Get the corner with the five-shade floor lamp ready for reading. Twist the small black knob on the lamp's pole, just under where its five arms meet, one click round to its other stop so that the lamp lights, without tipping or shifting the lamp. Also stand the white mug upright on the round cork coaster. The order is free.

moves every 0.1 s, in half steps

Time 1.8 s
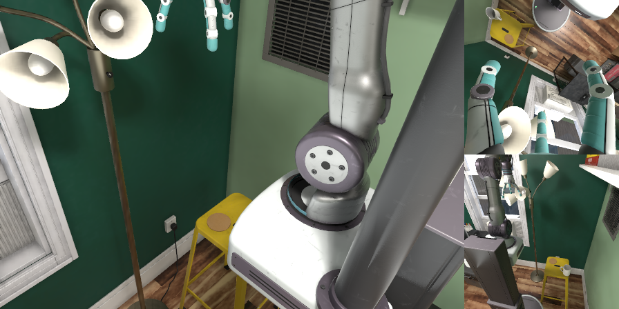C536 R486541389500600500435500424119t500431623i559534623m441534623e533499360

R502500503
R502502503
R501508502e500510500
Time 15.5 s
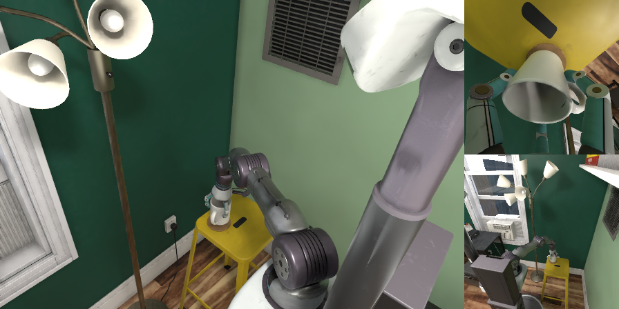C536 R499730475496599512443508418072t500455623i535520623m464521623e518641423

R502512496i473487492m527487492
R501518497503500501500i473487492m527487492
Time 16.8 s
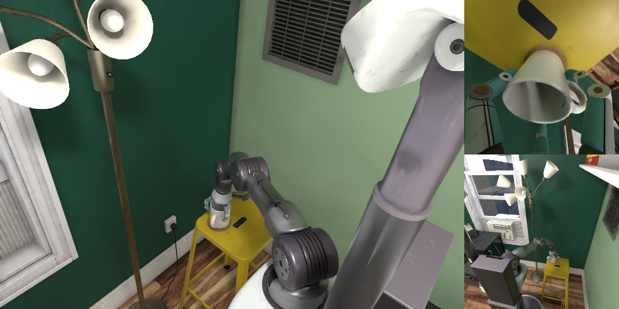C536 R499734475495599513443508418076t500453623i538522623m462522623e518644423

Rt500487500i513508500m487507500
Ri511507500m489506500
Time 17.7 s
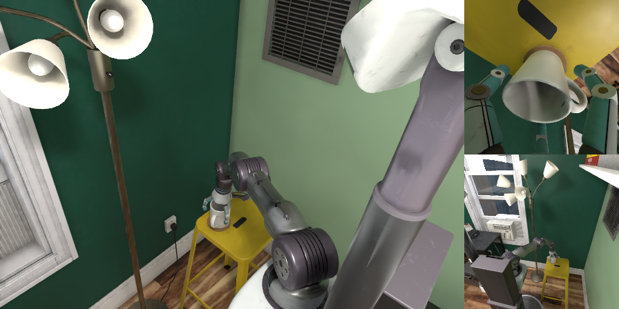C536 R499734475495599513443508418099t500444624i549528623m452528624e518644423

R502476496
R503458493
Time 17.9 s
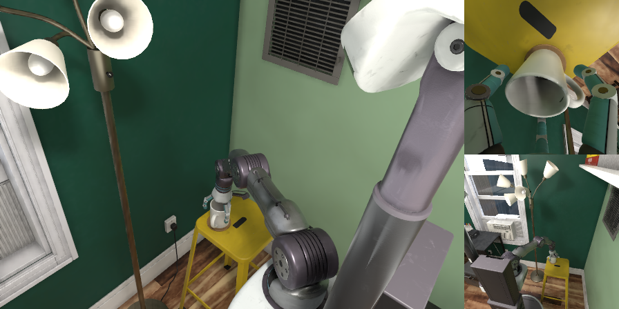C536 R500731474495599513443508418099t500444624i549528623m452528624e518641423

R503444491
R504428488
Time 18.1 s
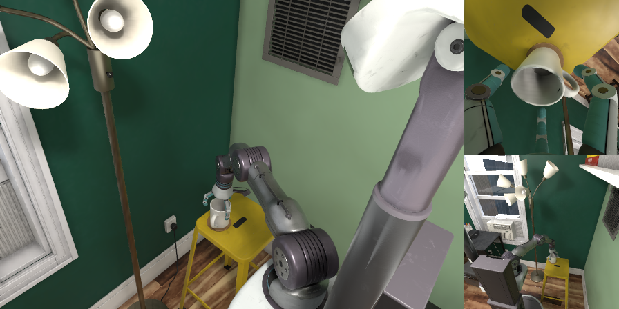C536 R500725474495599513443508418099t500444624i549528623m452528624e518635423

R506420487
R507422488
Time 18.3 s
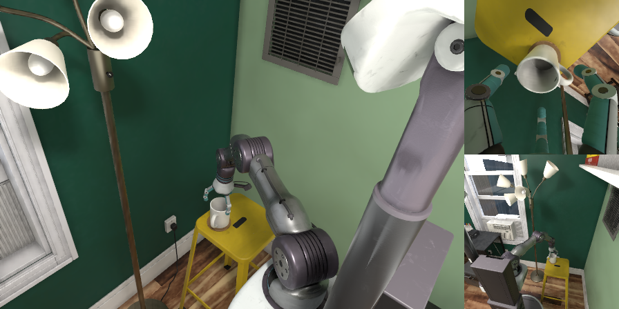C536 R500717472495599514443508418099t500444624i549528623m452528624e518627422

R505436489
R503462493
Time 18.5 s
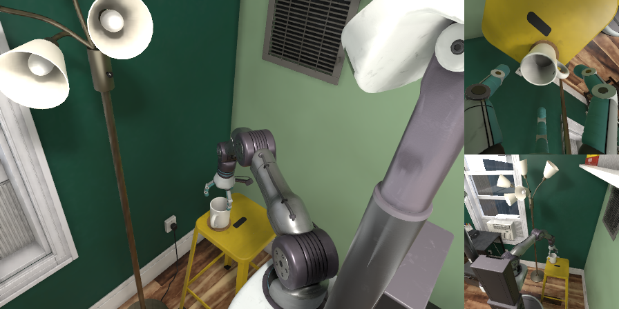C536 R501711472495599513443508418099t500444624i549528623m452528624e519620421

R501484497
hold
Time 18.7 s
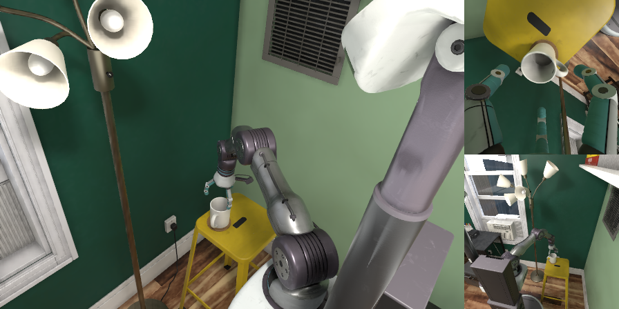C536 R501710472495599513443508418099t500444624i549528623m452528624e519619421

hold
hold
R488474489509498503500t500513500i490494500m509495500
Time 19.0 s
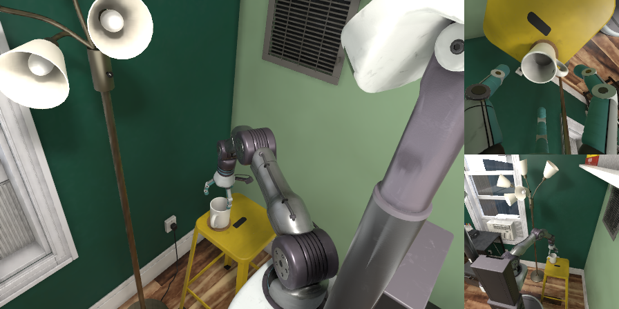C536 R501710472495599513443508418099t500444624i549528623m452528624e519619421

R473446477517498508500
R458418466528498513500i490494500m509495500
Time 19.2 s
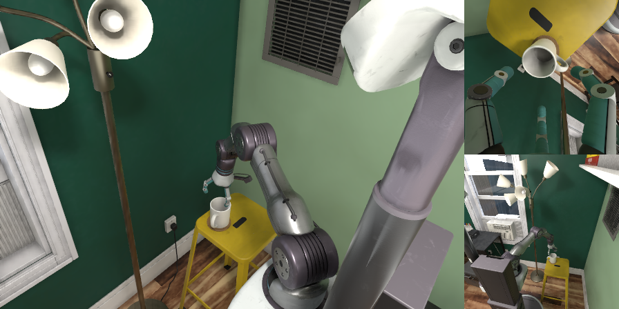C536 R498705470493598519444511418084t500453624i543525623m457525624e518612418

R450408461530496516500i490494500m509495500
R447402460531496518500t500502500i490494500m510494500
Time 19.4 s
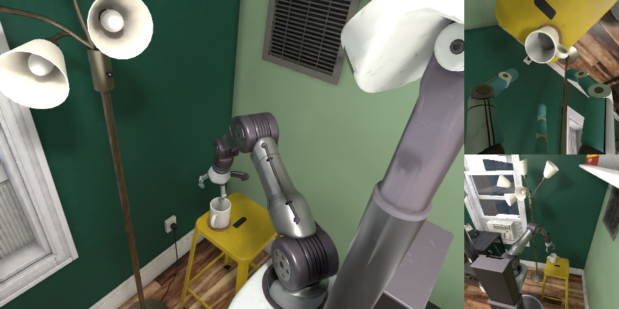C536 R493696467488595529444517419075t500456624i538522623m461522624e517602412

R447404460530496521500t500503500i490494500m510494500
R447404460530496521500t500506500i490494500m510494500
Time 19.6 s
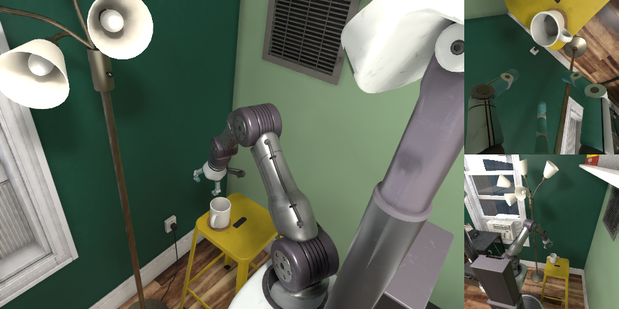C536 R488687463481590539443522421065t500457624i532518623m467519624e517593406

R446404462529494522500t500507500i489494500m511494500
R447404463527494523500t500511500i489494500m511494500
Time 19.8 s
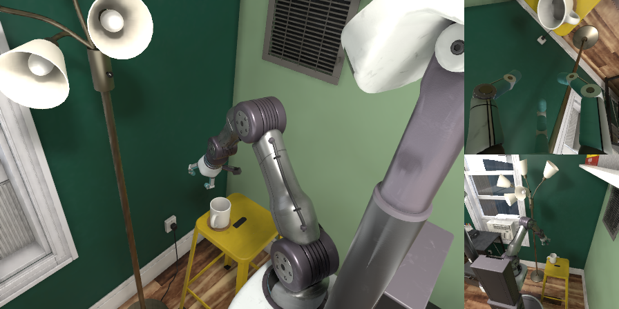C536 R483677460474584547443526422054t500461624i526515623m473516624e517586399

R447404463528494524500t500513500i495497500m505497500
R447402463527492526500t500513499i496497499m505497499
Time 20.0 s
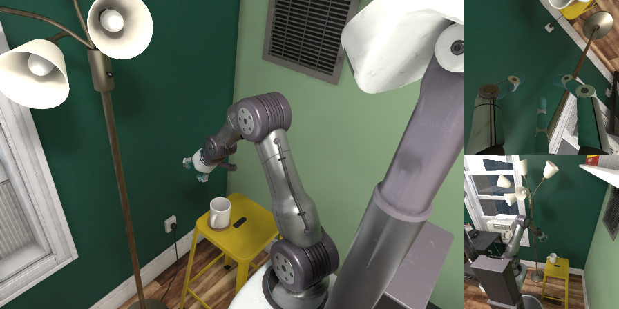C536 R477667456466577554442529423041t500468624i521512624m478513624e518581392

R445402464525492527500t500504498i495497498m505497498
R446404466523492528500t500508497i487492495m514492495
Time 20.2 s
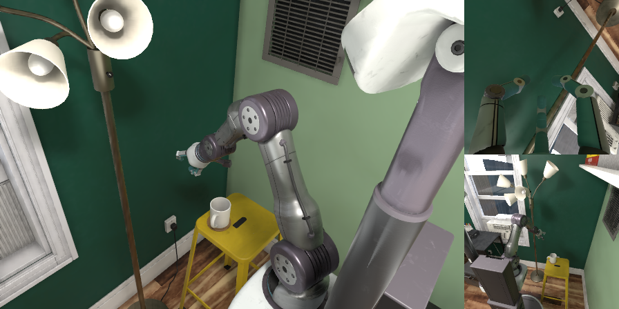C536 R472657453458568560442530424034t500475623i519511623m480512623e519577386

R447404468523492528500t500503499i497498499m504498499
R447404468523490528500t500511497i490494495m510494495
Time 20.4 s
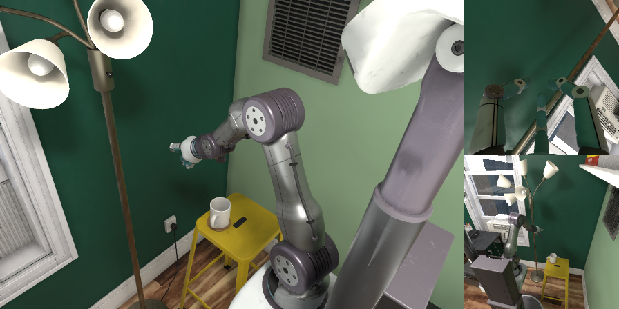C536 R467647450450559564441531425021t500478621i513507621m487508621e521574381

R448402469522490529500t500500502i506503503m494503503
R448402469522490529500t500502500i499499500m502499500
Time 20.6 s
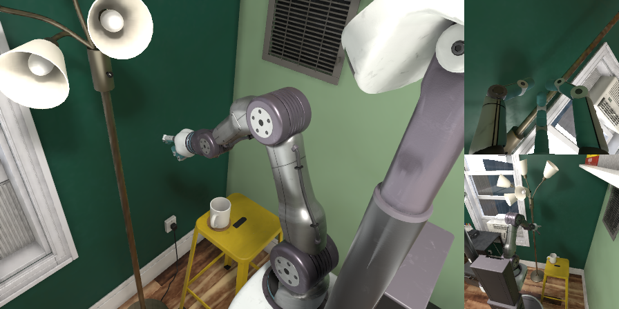C536 R461637447443549566440531426016t500482621i511506620m489507620e522572377

R450402471520490530500t500496502i508504503m493504503
R448402472520490530500t500498501i505503502
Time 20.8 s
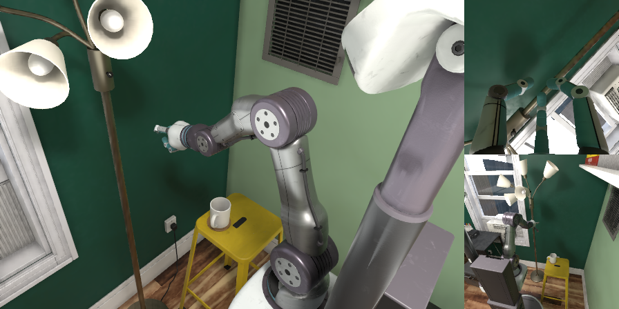C536 R456627444436538567440530426021t500480622i514508621m486508622e524570373

R450400475519490528500
R451400477519490528500
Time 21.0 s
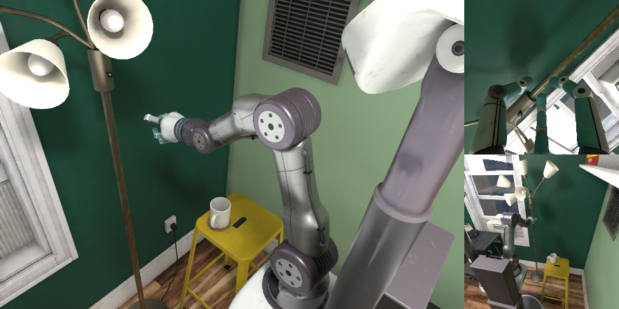C536 R451617441431527567440529426028t500478623i518510623m483510623e525569371

R452400479519490528500
R455404482518490527500
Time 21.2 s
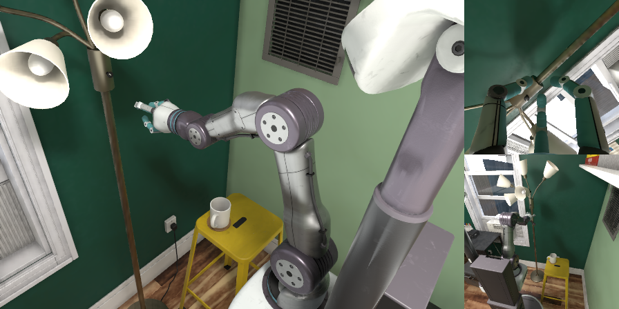C536 R446607439427516566439528425029t500478623i518511623m482510623e525569369

R458412487515492523500
R467432490511494517500
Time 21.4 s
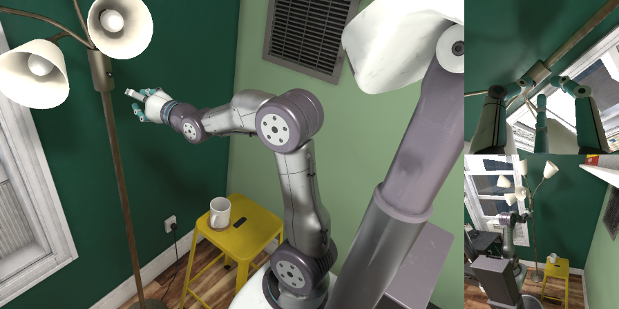C536 R442598438424507564439527425029t500478623i518511623m482510623e525569368

R479452494508496512500
R491474497
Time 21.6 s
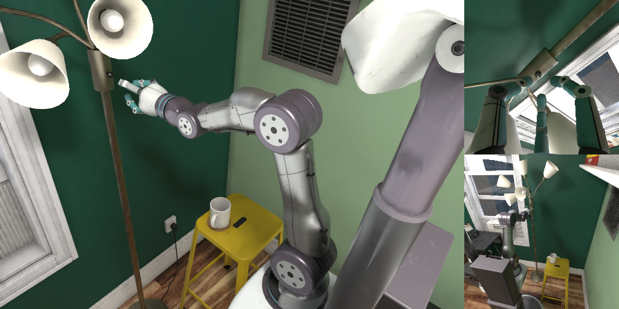C536 R439592437422502563440526425029t500478623i519511623m482510623e525569368

R497488499502498503500
hold
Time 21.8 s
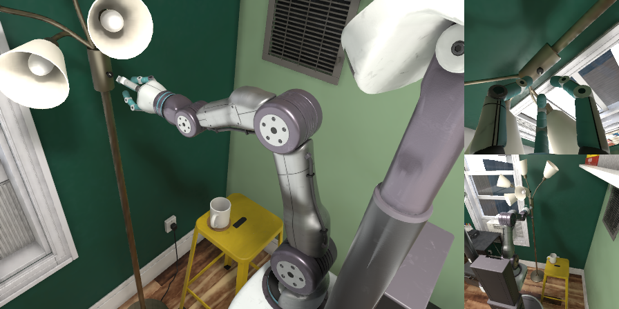C536 R438591437422501563440526425029t500478623i519511623m482510623e524569368

hold
R501500502
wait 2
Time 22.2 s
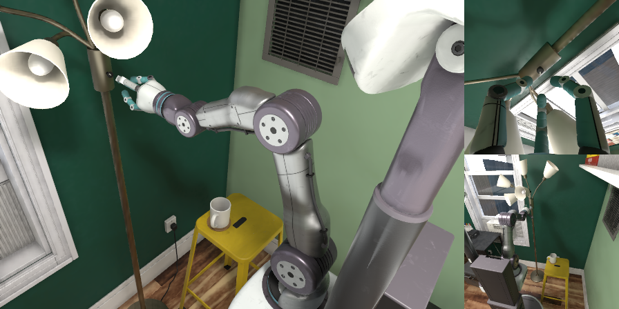C536 R438591437422500563440526425029t500478623i519511623m482510623e524569368

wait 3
R505500504
hold
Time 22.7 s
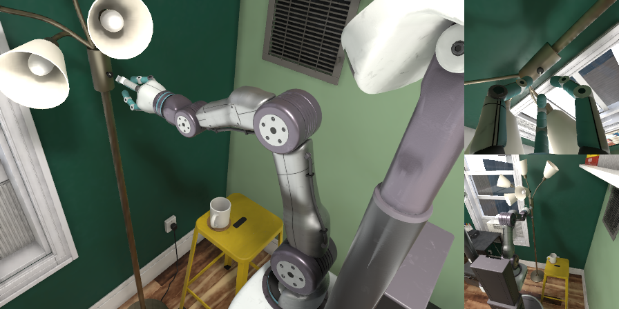C536 R438591437422500563440526425029t500478623i519511623m482510623e524569368

R503500505500500500500
R502500503
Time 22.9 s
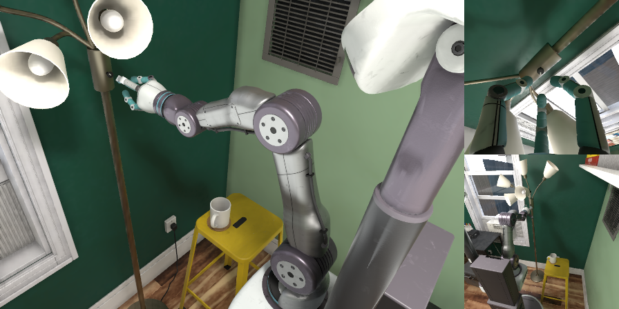C536 R438591437422500563439526425029t500478623i519511623m482510623e524569368

hold
hold
R491498511
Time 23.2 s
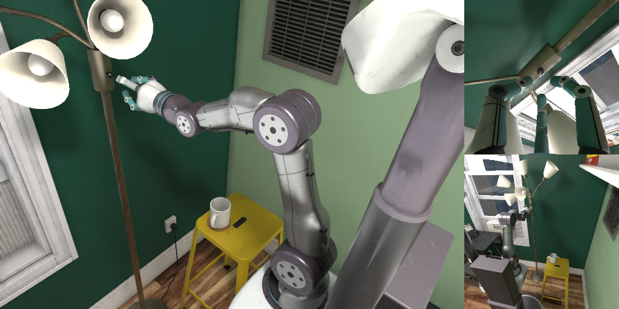C536 R438591437422500563439526425029t500478623i519511623m482510623e524569368

R478496522
R466494532
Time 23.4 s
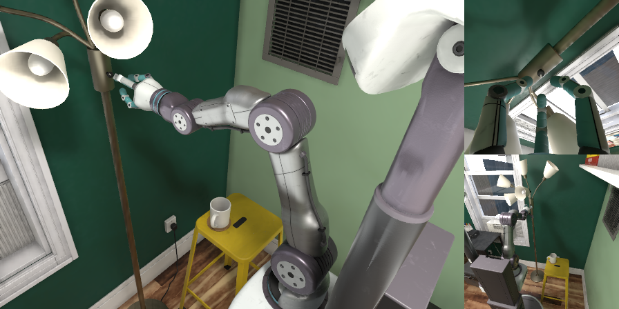C536 R435591439422501563440526425029t500478623i519511623m482510623e522570370

R462494537
R466496535
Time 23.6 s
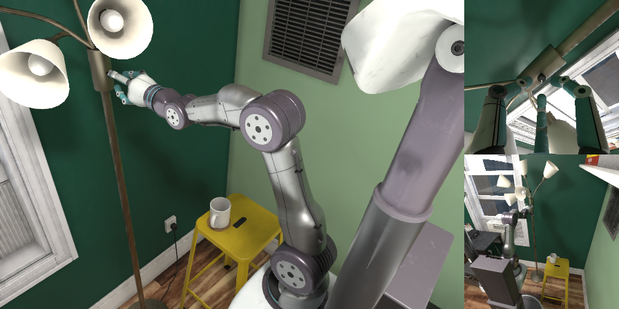C536 R431590443422501563439526425029t500478623i519511623m482510623e519572372

R471496529
R482498519
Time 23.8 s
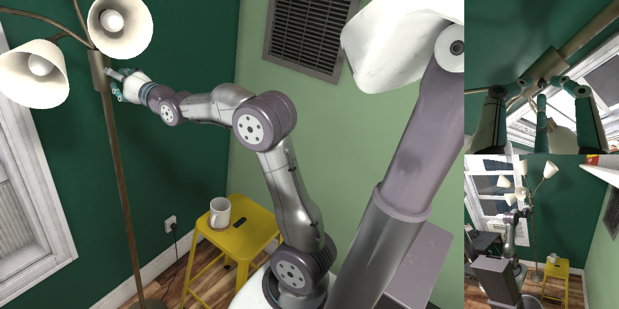C536 R428590446422501563439526425029t500478623i519511623m482510623e516573375

R490498514
R497498507
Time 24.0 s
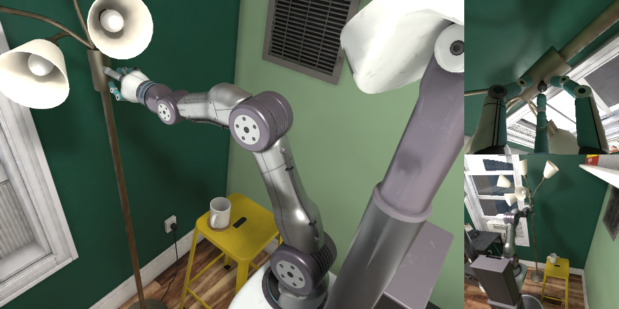C536 R427590447422501563439526425029t500478623i519511623m482510623e515574376

R501498504
hold
hold
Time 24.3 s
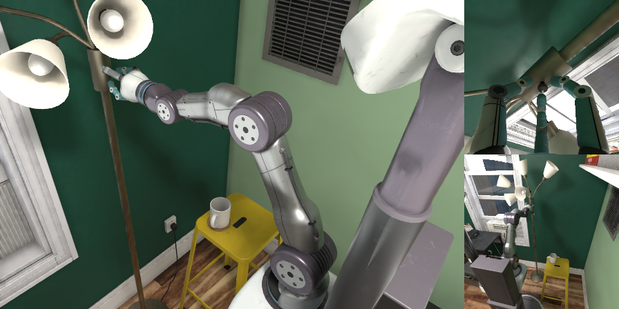C536 R426590447422500563439526425029t500478623i519511623m482510623e514575376

hold
R502500499t500505500i495497500m503498500
hold
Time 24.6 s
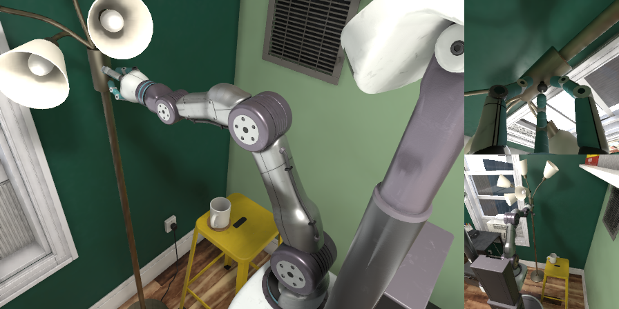C536 R426590447422500563440526425026t500480623i517510624m483510623e514575376

R500500500t500505500
Rt500505500i495497499m504498500
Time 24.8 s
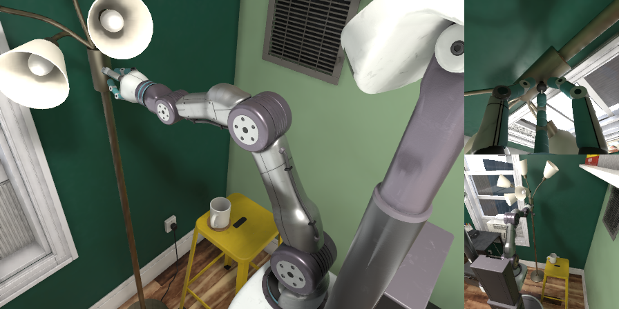C536 R426590447422500563440526425021t500483623i514508623m485509623e514575376

Rt500505500i495497500
Rt500505500m504498500
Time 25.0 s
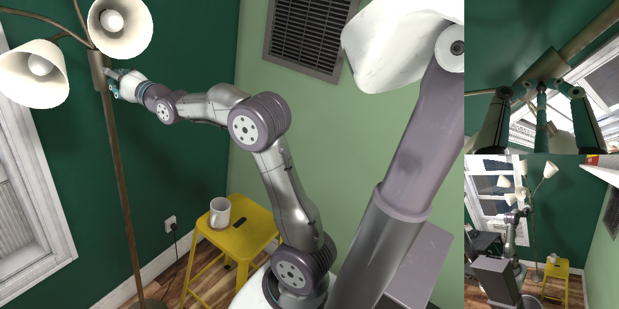C536 R426590447422501563440526425015t500486623i511507623m486508623e514575376

Rt500505500i496498500m504498500
Rt500500499i499499500m504498500
Rt500505497i493496496m505497497
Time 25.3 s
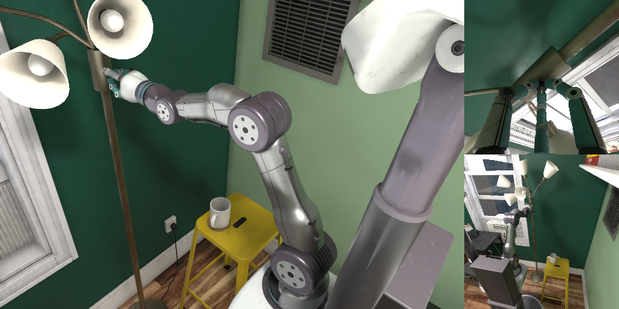C536 R426590447422500563440526425013t500487623i511506624m488507624e514575376

R503500501497500502500t500512493i484491489m514492491
R503500501488500511500t500518490i478487483m520488485
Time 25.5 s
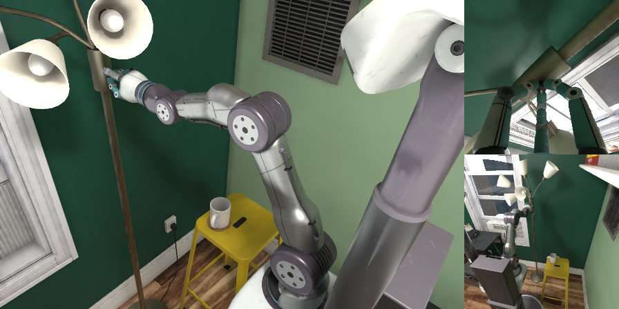C536 R426590447422501563439525424010t500489622i509505623m489507622e514575376

R503498501474500522500t500513493i482490488m516491489
R503498501457500536500
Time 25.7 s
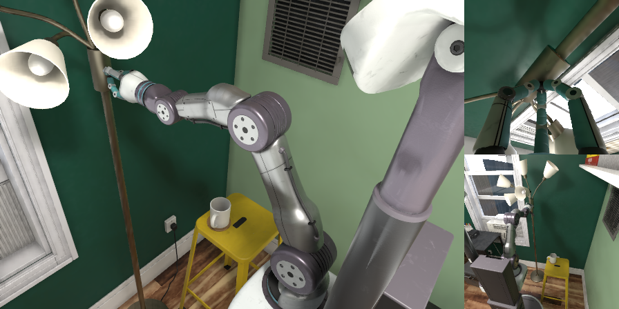C536 R426590447422500563438511423009t500489622i509505622m489506622e514575376

R503498501443500548500t500513493m516491489
R503498501433500554500m517490489
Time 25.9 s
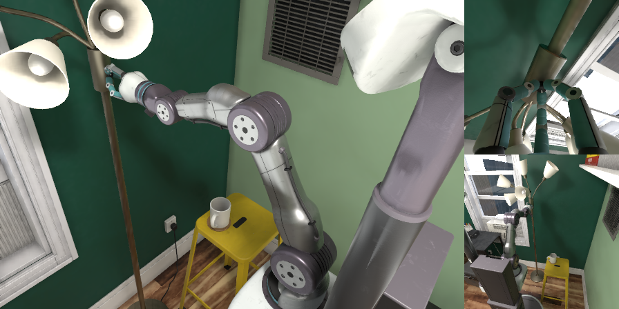C536 R426590447422500563438484423009t500489622i509505622m489506622e514575376

R503498501431500558500i482489488
R503498501429500559500t500514492i481489487m517490488
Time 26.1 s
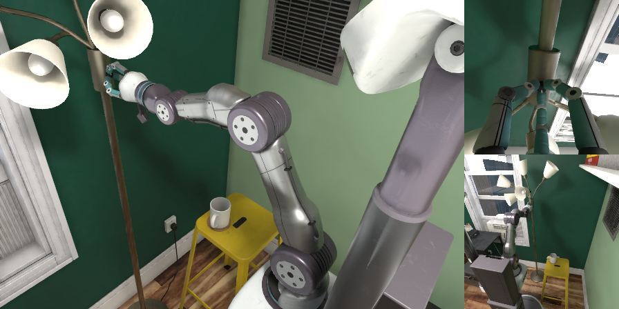C536 R426590446422500563444455431009t500489622i509505623m489506622e514575376

R503498501427500560500m518490488
R504498502426500559500i480489486
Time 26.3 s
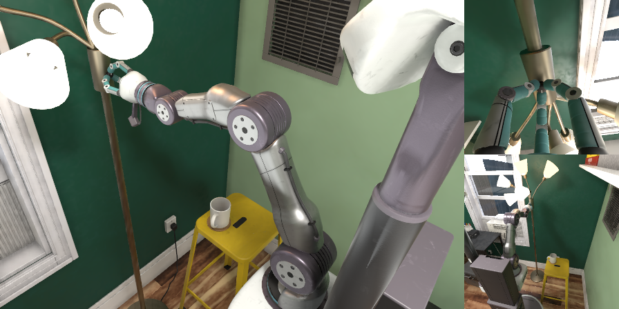C536 R426590446422500563456429446009t500490622i509505623m489506622e514575376

R504498502429500559500m519489487
R504498502432500557500t500516491i479488484m520489486
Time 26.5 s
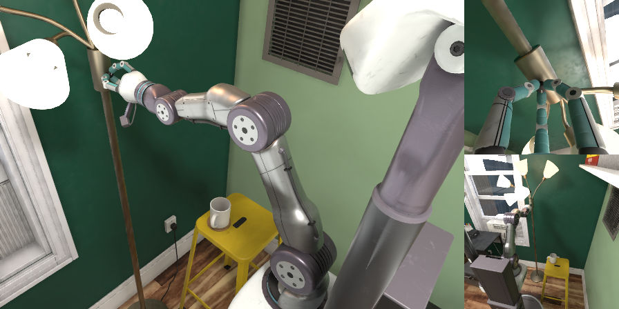C536 R426590446422500563472411465009t500490622i509505622m489506622e514575376

R504500502438500551500t500517490i477487482m522488484
R504500502450500540500
